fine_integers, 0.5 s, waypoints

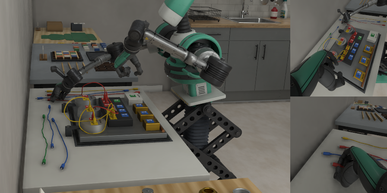R 685 -200 -3, 53 -2 -85, -4 -100 -1, 0, tips 18 35 106, 19 56 107, 7 44 68, -10 40 60, -21 39 54. L 396 369 262, -42 -13 -90, -73 64 25, 12, tips 18 -28 106, 17 -66 108, 7 -43 74, -10 -41 66, -22 -39 60. Base. Camera 766 1971 680, -24 -93 -29, -97 24 4
68498,-20015,-349,30145,-702,8708,27,1757,3451,10598,1881,5598,10749,657,4359,6757,-956,3989,5995,-2061,3930,5413,39578,36899,26158,11681,-24237,-963,1158,1761,-2795,10636,1742,-6563,10762,664,-4344,7400,-963,-4065,6570,-2154,-3921,5970,0,0,0

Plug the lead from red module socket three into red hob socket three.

67703,-19219,5323,30970,2928,6259,139,1758,3749,10499,1880,5196,10649,659,4462,6454,-1049,4158,5720,-2061,4030,5213,39584,36882,26080,11682,-24234,-969,1241,1757,-2802,10635,1729,-6582,10740,663,-4349,7415,-965,-4072,6415,-2137,-3923,5973,-2,-54,1
